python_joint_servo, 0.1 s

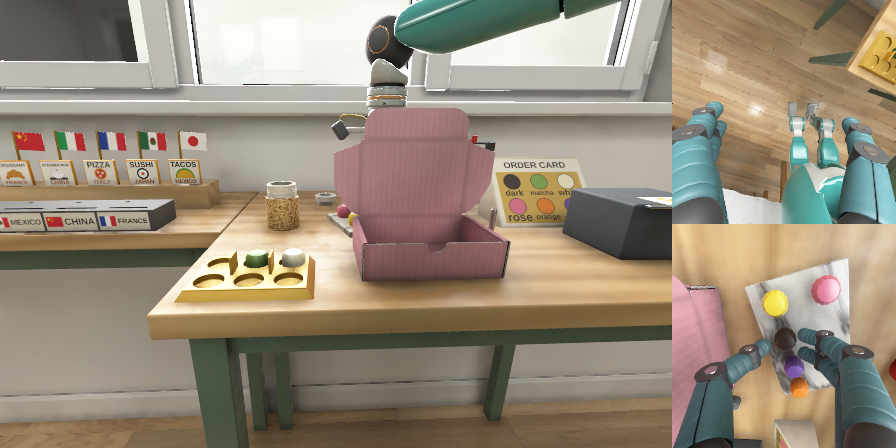R joints 110 68 -85 75 99 -80 45, 614 -306 44, 0 0 -100, 97 -25 0, 30, tips 0 -24 145, 12 23 146, -12 23 146. L joints 122 80 -62 116 -66 103 -22, 431 211 243, 0 0 -100, 0 -100 0, 126, tips 0 75 145, 12 -74 147, -12 -74 147. Torso joints 362. Base. Head -23 18. Camera 178 -37 168, 88 -37 -30, -39 -92 0
right.servo_j([1.919, 1.185, -1.490, 1.308, 1.729, -1.394, 0.793])
right.gripper.move(0.030)
right.move_thumb(0.000, -0.024, 0.145)
right.move_index(0.012, 0.023, 0.146)
right.move_middle(-0.012, 0.023, 0.146)
left.servo_j([2.133, 1.399, -1.090, 2.020, -1.159, 1.801, -0.386])
left.gripper.move(0.126)
left.move_thumb(0.000, 0.075, 0.145)
left.move_index(0.012, -0.074, 0.147)
left.move_middle(-0.012, -0.074, 0.147)
torso.move(0.362)
base.move(0.000, 0.000, 0.000)
head.move(-0.404, 0.308)

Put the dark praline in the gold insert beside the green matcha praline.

right.servo_j([1.900, 1.178, -1.490, 1.306, 1.720, -1.374, 0.794])
right.gripper.move(0.022)
right.move_thumb(0.000, -0.019, 0.145)
right.move_index(0.012, 0.019, 0.146)
right.move_middle(-0.012, 0.019, 0.146)
